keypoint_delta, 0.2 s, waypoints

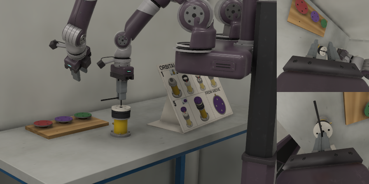R -56 407 1757, 0 100 0, -58 0 81, 4. L -206 303 1668, 0 70 71, 50 -62 61, 34. Base. Camera 1423, 1 22 98, 100 -3 0

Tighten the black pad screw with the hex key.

R500501500502500511495500489 L499501500 B500500500
